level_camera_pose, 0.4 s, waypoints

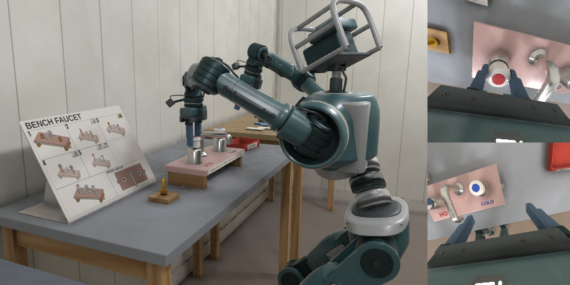R 116 185 1611, -24 96 12, 45 0 89, 110. L -69 287 1403, 0 100 0, 44 0 90, 43. Base. Camera 434, 0 20 98, 100 0 0
R529546653476596512545500589110 L483572601500600500544500590043 B500500500

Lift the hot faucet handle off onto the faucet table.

L483562601500600500544500590034
